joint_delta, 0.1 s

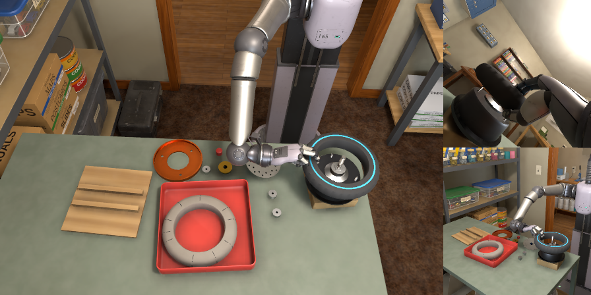R joints 102 24 15 56 63 -89 -130, 565 -88 144, 3 79 -61, 5 61 79, 33, tips 12 15 104, 20 61 105, 5 59 105, -9 36 47. Torso joints 832. Base. Camera 1128 -301 984, -58 -3 -81, -5 100 0

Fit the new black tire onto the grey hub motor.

R470497508479504493494485t505534488i498483495m499488495r500500500 B500500500
